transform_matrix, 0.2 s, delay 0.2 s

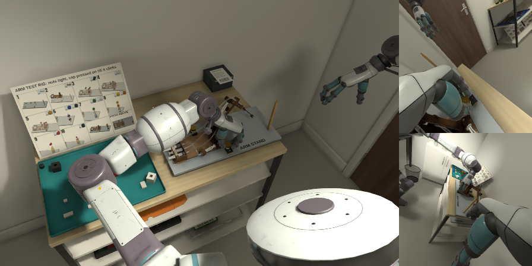R 804 -449 223, 0 1 -100, 9 100 1, 119, tips 21 -14 152, 30 130 154, 6 130 155. L 742 9 61, 0 0 -100, -10 100 0, 18, tips 23 -37 153, 33 -75 154, 8 -77 154. Base. Camera -36 240 1015, 66 -9 -75, -10 -99 4
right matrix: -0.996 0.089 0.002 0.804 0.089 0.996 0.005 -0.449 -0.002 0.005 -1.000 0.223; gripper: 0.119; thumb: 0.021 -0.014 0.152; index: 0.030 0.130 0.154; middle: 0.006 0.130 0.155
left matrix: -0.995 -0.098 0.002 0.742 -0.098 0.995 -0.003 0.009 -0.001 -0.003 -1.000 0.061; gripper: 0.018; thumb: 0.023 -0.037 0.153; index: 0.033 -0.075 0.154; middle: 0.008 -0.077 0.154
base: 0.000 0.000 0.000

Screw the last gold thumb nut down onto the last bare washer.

right matrix: -0.996 0.089 0.002 0.805 0.089 0.996 0.007 -0.449 -0.001 0.007 -1.000 0.222
left matrix: -0.959 -0.284 -0.002 0.743 -0.284 0.959 -0.006 0.005 0.003 -0.006 -1.000 0.062; gripper: 0.020; thumb: 0.024 -0.037 0.153; index: 0.033 -0.076 0.154; middle: 0.008 -0.080 0.154
